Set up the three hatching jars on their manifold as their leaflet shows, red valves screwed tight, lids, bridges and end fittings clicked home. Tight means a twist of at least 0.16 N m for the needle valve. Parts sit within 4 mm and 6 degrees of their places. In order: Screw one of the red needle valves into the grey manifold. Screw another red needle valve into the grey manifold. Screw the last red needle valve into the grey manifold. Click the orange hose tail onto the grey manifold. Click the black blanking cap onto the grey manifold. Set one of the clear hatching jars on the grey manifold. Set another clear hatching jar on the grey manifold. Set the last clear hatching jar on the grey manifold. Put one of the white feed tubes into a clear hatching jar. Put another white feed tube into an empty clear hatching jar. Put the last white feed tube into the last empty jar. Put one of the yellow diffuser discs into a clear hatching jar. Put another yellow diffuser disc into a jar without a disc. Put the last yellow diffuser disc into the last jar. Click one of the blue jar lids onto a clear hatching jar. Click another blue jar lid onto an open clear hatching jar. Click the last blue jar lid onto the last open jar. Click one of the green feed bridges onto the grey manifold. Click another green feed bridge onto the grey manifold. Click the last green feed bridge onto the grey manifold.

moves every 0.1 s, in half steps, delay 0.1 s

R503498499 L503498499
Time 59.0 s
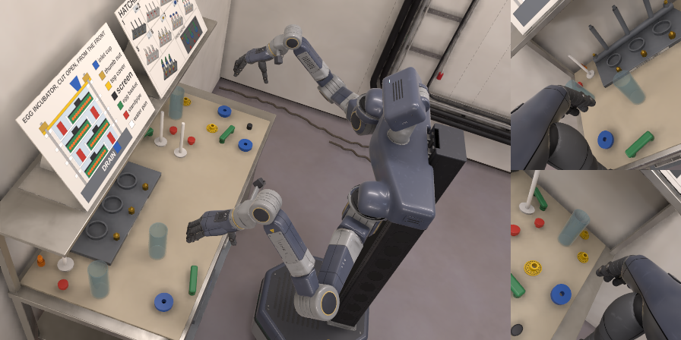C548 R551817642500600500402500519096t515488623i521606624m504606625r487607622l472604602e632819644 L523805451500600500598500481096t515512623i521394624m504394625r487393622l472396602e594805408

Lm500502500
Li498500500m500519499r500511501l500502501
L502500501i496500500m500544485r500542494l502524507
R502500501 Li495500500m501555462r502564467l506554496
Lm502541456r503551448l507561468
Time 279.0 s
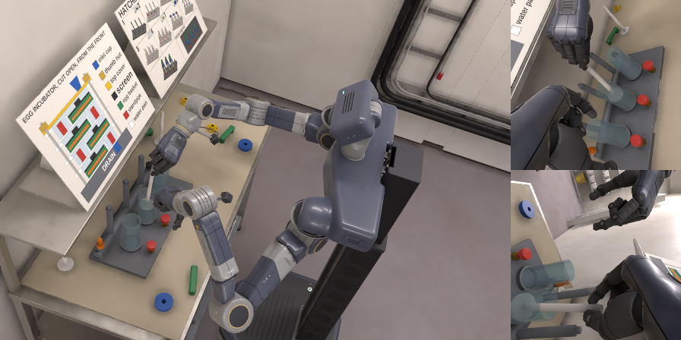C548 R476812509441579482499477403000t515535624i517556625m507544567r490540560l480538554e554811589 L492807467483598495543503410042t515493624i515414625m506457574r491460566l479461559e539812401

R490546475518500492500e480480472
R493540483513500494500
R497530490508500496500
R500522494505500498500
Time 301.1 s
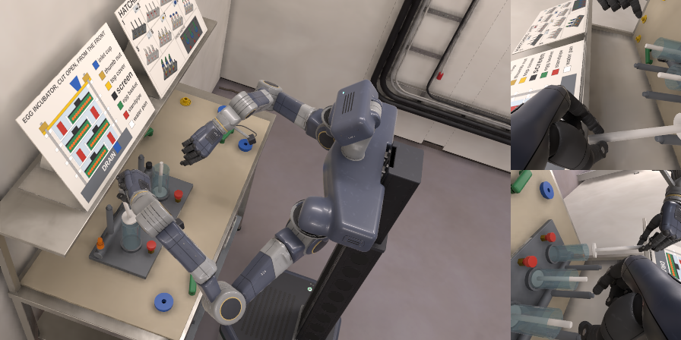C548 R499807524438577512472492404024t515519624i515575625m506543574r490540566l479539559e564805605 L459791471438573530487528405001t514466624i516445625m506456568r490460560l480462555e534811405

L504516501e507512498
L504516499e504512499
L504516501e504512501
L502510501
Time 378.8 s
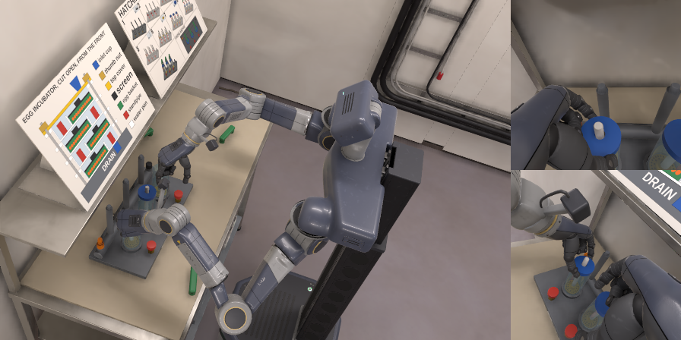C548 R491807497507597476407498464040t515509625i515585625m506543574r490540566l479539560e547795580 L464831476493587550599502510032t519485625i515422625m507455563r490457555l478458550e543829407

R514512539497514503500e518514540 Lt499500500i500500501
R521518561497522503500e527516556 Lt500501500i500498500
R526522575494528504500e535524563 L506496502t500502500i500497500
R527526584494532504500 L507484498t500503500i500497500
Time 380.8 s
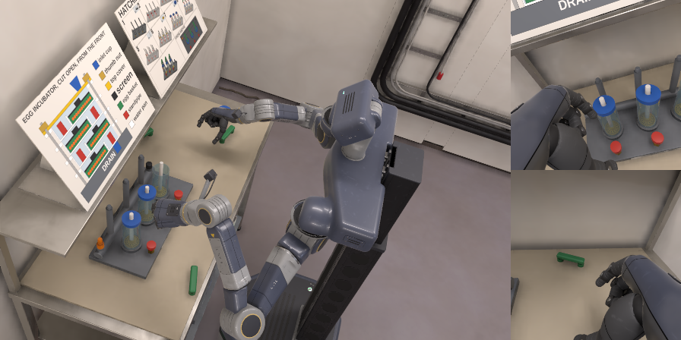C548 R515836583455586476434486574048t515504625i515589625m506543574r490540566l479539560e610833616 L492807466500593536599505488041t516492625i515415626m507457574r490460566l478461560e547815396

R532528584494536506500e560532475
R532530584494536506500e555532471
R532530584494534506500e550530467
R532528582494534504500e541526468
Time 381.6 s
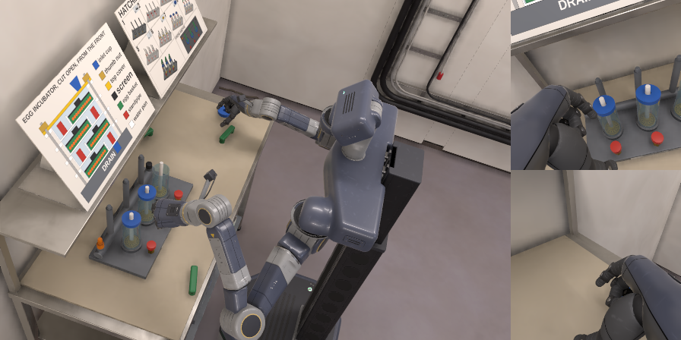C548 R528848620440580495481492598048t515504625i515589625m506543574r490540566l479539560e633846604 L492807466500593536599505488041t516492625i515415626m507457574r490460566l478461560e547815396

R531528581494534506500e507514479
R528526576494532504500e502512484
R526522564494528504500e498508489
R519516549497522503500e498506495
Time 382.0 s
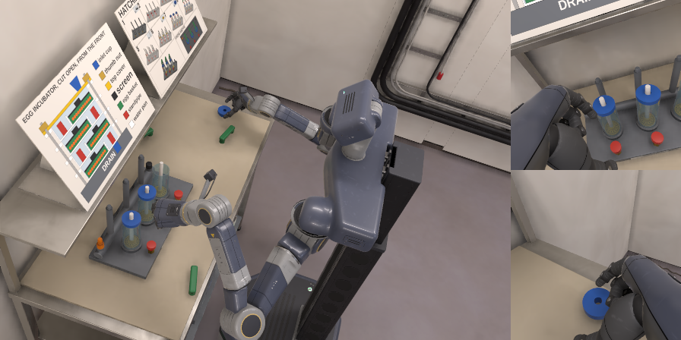C548 R533854637437578506506497600048t515504625i515589625m506543574r490540566l479539560e635849599 L492807466500593536599505488041t516492625i515415626m507457574r490460566l478461560e547815396

R514512533499516502500e496504499
R507504515499508502500
R504500506
hold
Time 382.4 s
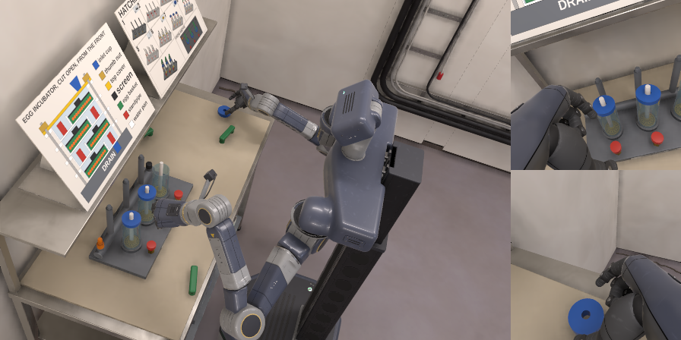C548 R536857644437577511515498599048t515504625i515589625m506543574r490540566l479539560e635850598 L492807466500593536599505488041t516492625i515415626m507457574r490460566l478461560e547815396

hold
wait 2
R501498496
L501500496
hold
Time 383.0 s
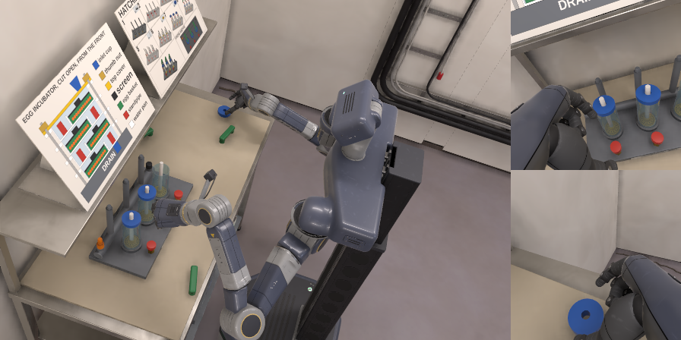C548 R536857644437577511515498599048t515504625i515589625m506543574r490540566l479539560e635850598 L492807466500593536599505488041t516492625i515415626m507457574r490460566l478461560e547815396

hold
L502498501
hold
R498510499t500504500i500495500
R491528501
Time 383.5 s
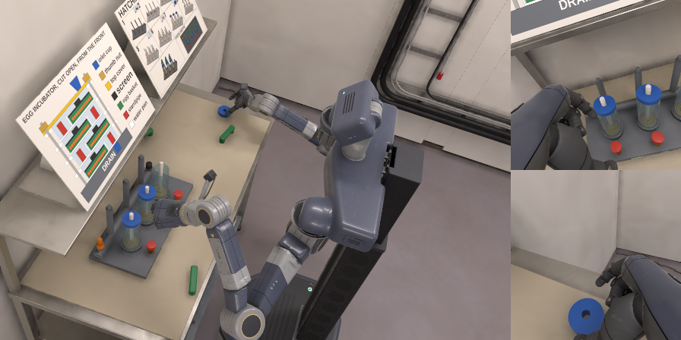C548 R536857644437577511515498599048t515504625i515589625m506543574r490540566l479539560e635850598 L492807466500593536599505488041t516492625i515415626m507457574r490460566l478461560e547815396

R489538502
R489536502t500503500i500495500
R492526499t500503500i500495500
Rt500503500i500495500
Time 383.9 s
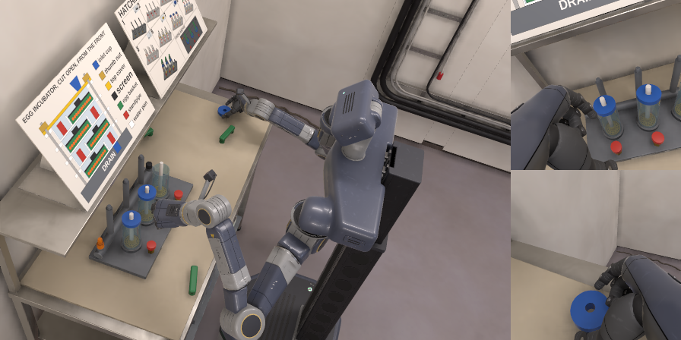C548 R533864644437577511515498599040t515508625i515583625m506543574r490540566l479539560e634853595 L492807466500593536599505488041t516492625i515415626m507457574r490460566l478461560e547815396

R502502501t500503500i500495500
Rt500503500i500501500
Rt500503500i500502500
R503498499t500499500
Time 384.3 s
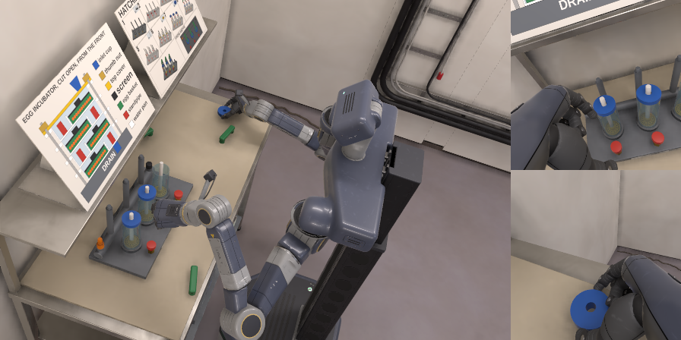C548 R533865644437577511515498599035t515511625i515580626m506543574r490540566l479539560e634853595 L492807466500593536599505488041t516492625i515415626m507457574r490460566l478461560e547815396

Rt501507499i501490499m500500499r500500499l500500499e501496504
Rt501515498i501481497m500500497r500500497l500500497
Rt501523496i502475495
Ri502478495m500500497r500500497l501500497
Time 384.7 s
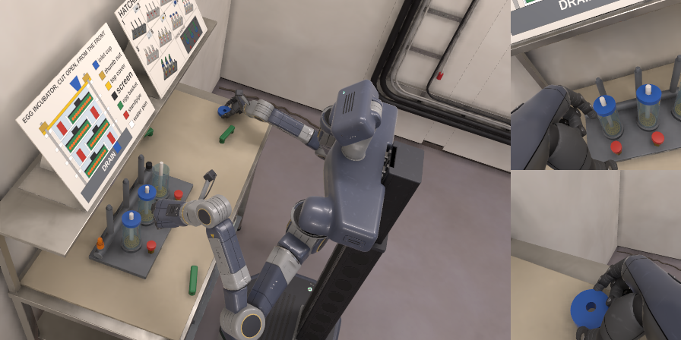C548 R533865644437577511515498599032t515513624i515577625m506544572r490540564l479539558e634853595 L492807466500593536599505488041t516492625i515415626m507457574r490460566l478461560e547815396

Rt502525496i503476495m500500497r500500497l501501498
Rm500500497l501501498
Rm500500497r500500497l500500498
Rl501498499
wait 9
R502480501
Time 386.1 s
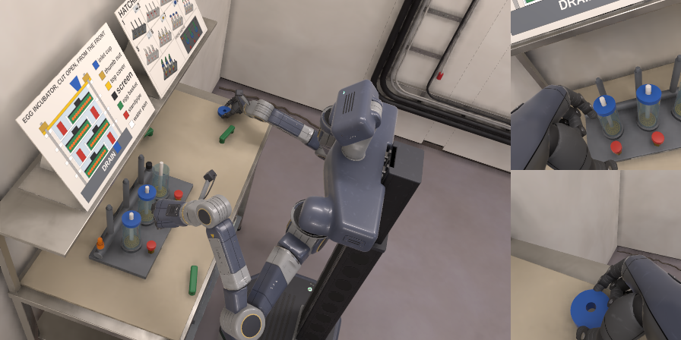C548 R533865644437577511515498599031t515513624i515576625m506544567r490540560l480538554e634853595 L492807466500593536599505488041t516492625i515415626m507457574r490460566l478461560e547815396

R501462498
R496462486500498500500
R490470473500492500500e494488517
R479470452500486500500e491488518
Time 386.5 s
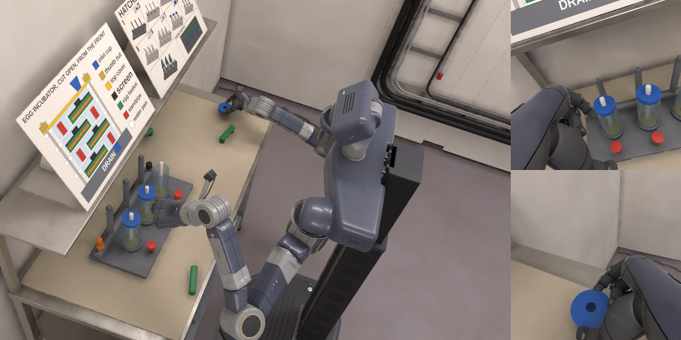C548 R532859643437577511515498599031t515513624i515576625m506544567r490540560l480538554e633851597 L492807466500593536599505488041t516492625i515415626m507457574r490460566l478461560e547815396

R470466436500480500500e483490517
R464462421500476500500e476490521
R461460414499474502500e469486523
R458458411499474502500e461484526
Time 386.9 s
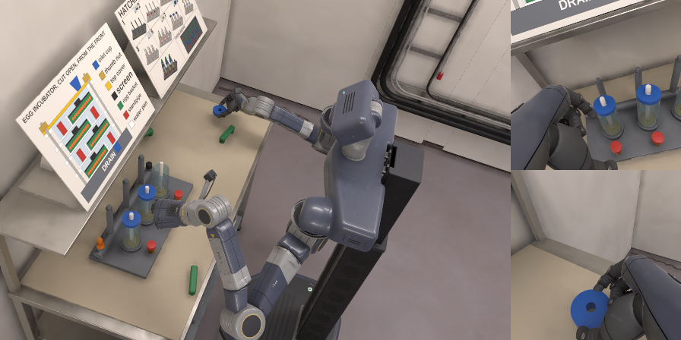C548 R526852629436577502501498600031t515513624i515576625m506544567r490540560l480538554e629849601 L492807466500593536599505488041t516492625i515415626m507457574r490460566l478461560e547815396

R459458413500474500500e452480527
R459458413498474499500e446478527
R458456411497474501500e442476526
R458458411499472502500e436472524
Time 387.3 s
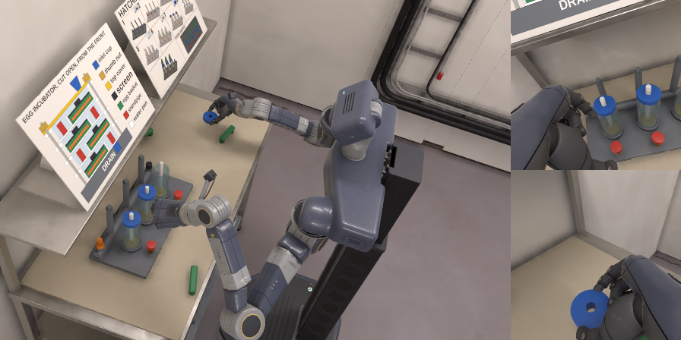C548 R516843610437577489482499598031t515513624i515576625m506544567r490540560l480538554e619845607 L492807466500593536599505488041t516492625i515415626m507457574r490460566l478461560e547815396

R459458411500472500500e431470520
R459456411500474500500e426468516
R458456411499474502500e425466509
R457458412497472501500e425466503
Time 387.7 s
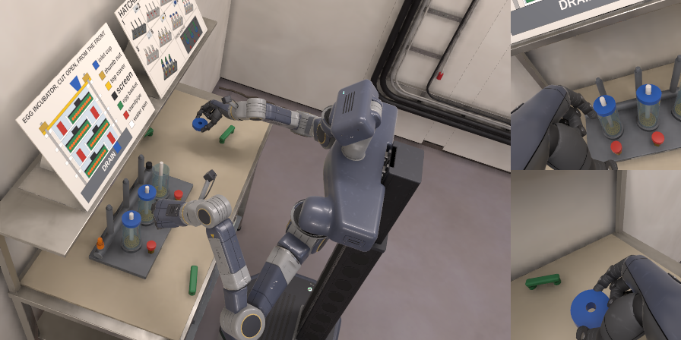C548 R507834590440577477462499593031t515513624i515576625m506544567r490540560l480538554e604838611 L492807466500593536599505488041t516492625i515415626m507457574r490460566l478461560e547815396

R459458413497472501500e425464497
R459458413499474502500e424462492
R459458413499474502500e426460486
R458460411500472500500e428460481
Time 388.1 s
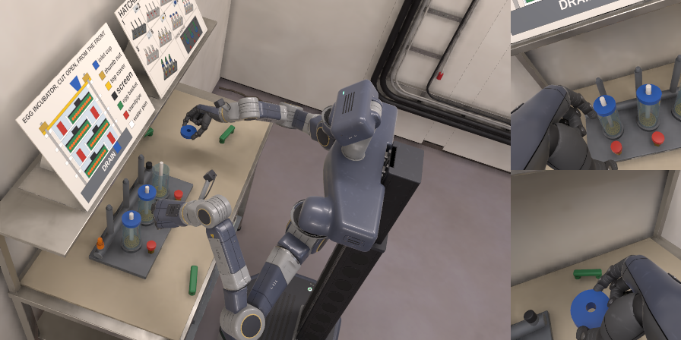C548 R498825570446576464444499583031t515513624i515576625m506544567r490540560l480538554e588830611 L492807466500593536599505488041t516492625i515415626m507457574r490460566l478461560e547815396

R458460411500472500500e430460475
R458462411499472502500e434464470
R458468411499472502500e440468466
R458480415499474502500e449474465
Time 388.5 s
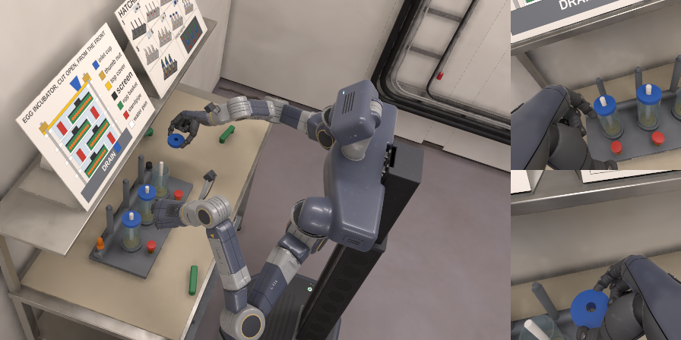C548 R488817550455576454428500570031t515513624i515576625m506544567r490540560l480538554e572821606 L492807466500593536599505488041t516492625i515415626m507457574r490460566l478461560e547815396

R464492423499476502500e459482466
R473504444500480500500
R483510464500486500500
R493508485499492502500
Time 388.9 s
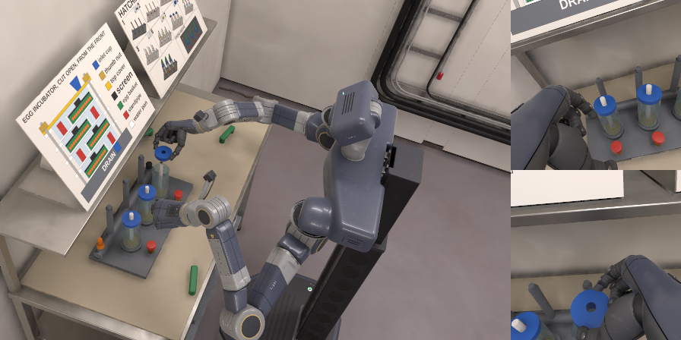C548 R480815532464576446417500556031t515513624i515576625m506544567r490540560l480538554e563817599 L492807466500593536599505488041t516492625i515415626m507457574r490460566l478461560e547815396

R501502496
hold
hold
hold
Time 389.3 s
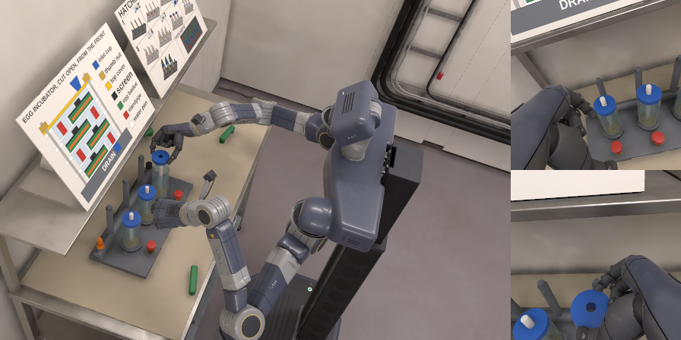C548 R479816530465576445415499553031t515513624i515576625m506544567r490540560l480538554e562818598 L492807466500593536599505488041t516492625i515415626m507457574r490460566l478461560e547815396

hold
R503500503
hold
R503498503
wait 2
